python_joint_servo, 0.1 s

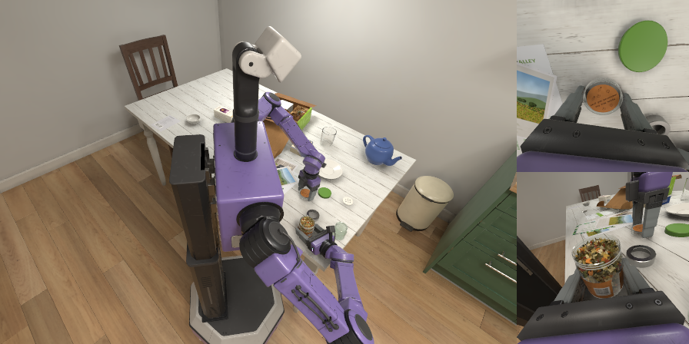R joints 54 46 80 103 137 48 -126, 302 13 26, -35 89 -28, 93 37 1, 63. L joints 69 64 81 126 39 87 65, 362 212 15, 0 0 -100, 39 -92 0, 65. Torso joints 734. Base. Camera -16 -579 966, 13 70 -70, 99 -14 4
right.servo_j([0.938, 0.798, 1.391, 1.794, 2.396, 0.834, -2.192])
right.gripper.move(0.063)
left.servo_j([1.204, 1.116, 1.412, 2.205, 0.689, 1.527, 1.126])
left.gripper.move(0.065)
torso.move(0.734)
base.move(0.000, 0.000, 0.000)

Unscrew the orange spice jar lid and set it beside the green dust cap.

right.gripper.move(0.051)
left.servo_j([1.202, 1.116, 1.410, 2.207, 0.686, 1.525, 1.129])
left.gripper.move(0.083)
